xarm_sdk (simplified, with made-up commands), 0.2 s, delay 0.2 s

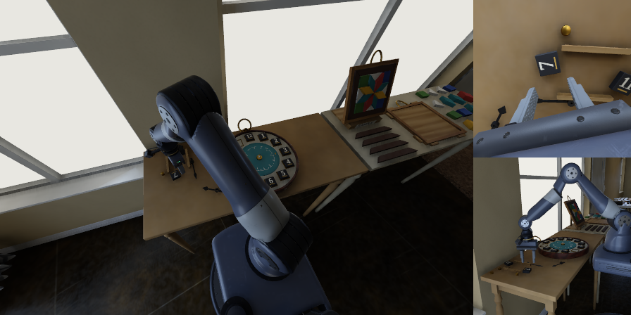R 507 248 52, -1 -1 -100, 94 33 -1, 54. Base. Camera 10 132 734, 56 -18 -81, -30 -95 0
arm.set_servo_cartesian([506.9, 248.1, 52.5, -179.6, 0.2, 109.5])
arm.set_gripper_position(415)
base.move(0.0, 0.0, 0.0)

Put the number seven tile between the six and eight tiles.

arm.set_servo_cartesian([501.8, 280.8, 48.0, -179.8, -0.2, 104.5])
base.move(0.1, 0.1, 0.0)
